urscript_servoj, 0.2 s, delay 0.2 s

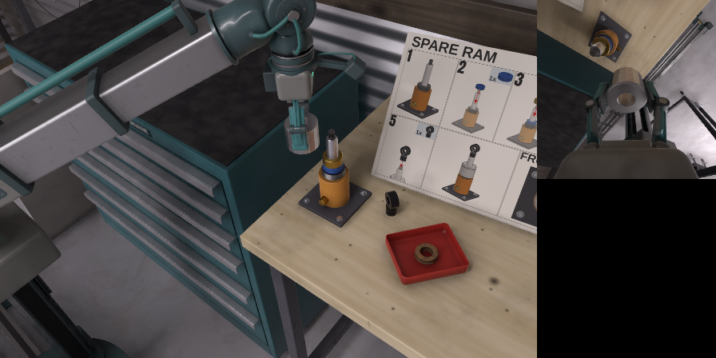R joints -51 109 169 169 0 -109 -164, 522 590 1117, 0 0 -100, 58 -82 0, 55. Torso joints 597. Base. Camera 960 117 1646, -54 47 -70, 74 66 -13
servoj([-0.8966, 1.9002, 0.169, 0.169, -0.0018, -1.8984, -2.8606])
rq_move(108)
set_torso([0.597])
set_base([0.000, 0.000, 0.0000])

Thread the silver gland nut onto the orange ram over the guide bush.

servoj([-0.9451, 1.8675, 0.196, 0.196, -0.0032, -1.8686, -2.9393])
rq_move(133)
set_base([0.000, 0.000, -0.0002])
